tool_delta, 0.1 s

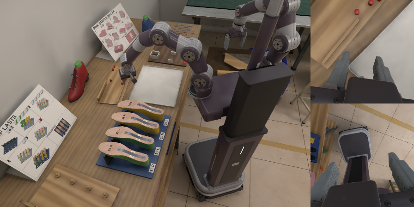R 454 836 1206, 0 100 0, 97 0 25, 94. L -215 967 1058, -11 95 31, 94 -1 35, 45. Base. Camera 1946, -3 75 66, 100 4 0

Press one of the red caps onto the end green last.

R500500500500500500500 L549509541495503514500
